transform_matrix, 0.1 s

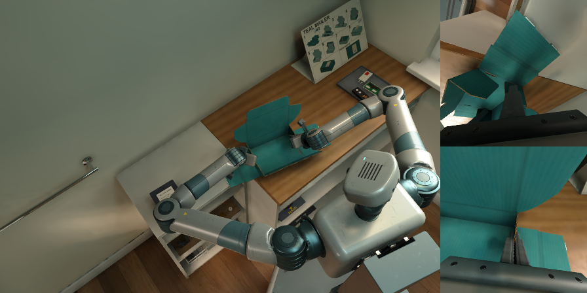R 617 -115 19, 65 1 -76, 1 -100 0, 2. L 597 133 50, 40 -40 -83, 71 71 0, 0. Base. Camera -188 477 1455, 53 -15 -84, -39 -92 -9
right matrix: 0.764 0.013 0.645 0.617 0.011 -1.000 0.006 -0.115 0.645 0.002 -0.764 0.019; gripper: 0.002
left matrix: -0.582 0.708 0.400 0.597 0.586 0.706 -0.398 0.133 -0.564 0.003 -0.826 0.050; gripper: 0.000
base: 0.000 0.000 0.000

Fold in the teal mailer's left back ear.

right matrix: 0.789 0.017 0.614 0.617 0.014 -1.000 0.009 -0.114 0.614 0.002 -0.789 0.001; gripper: 0.001
left matrix: -0.768 0.354 0.534 0.598 0.290 0.935 -0.203 0.101 -0.572 -0.001 -0.821 0.050
